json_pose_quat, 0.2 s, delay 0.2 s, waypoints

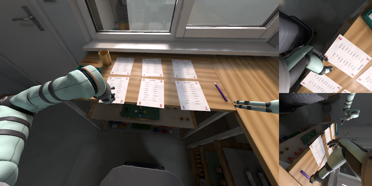R 446 -391 128, 57 -1 -82, 0 100 0, 81, tips 13 -19 99, 17 98 99, 3 98 100. L 491 173 100, 85 -8 -52, 51 -6 86, 11, tips 13 -23 104, 13 -56 106, 5 -37 62. Base. Head 6 36. Camera 234 8 452, 59 9 -80, 10 -99 -3
{"right": {"position": [0.446, -0.391, 0.128], "rotation": [0.300, 0.001, 0.954, -0.003], "gripper": 0.081, "thumb": [0.013, -0.019, 0.099], "index": [0.017, 0.098, 0.099], "middle": [0.003, 0.098, 0.100]}, "left": {"position": [0.491, 0.173, 0.100], "rotation": [0.364, 0.646, 0.583, 0.332], "gripper": 0.011, "thumb": [0.013, -0.023, 0.104], "index": [0.013, -0.056, 0.106], "middle": [0.005, -0.037, 0.062]}, "base": [0.000, 0.000, 0.000], "head": [0.107, 0.628]}

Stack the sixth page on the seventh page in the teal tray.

{"right": {"position": [0.445, -0.391, 0.128], "rotation": [0.294, 0.002, 0.956, 0.000], "thumb": [0.013, -0.018, 0.099]}, "left": {"position": [0.475, 0.073, 0.078], "rotation": [0.370, 0.665, 0.566, 0.315], "gripper": 0.010}}
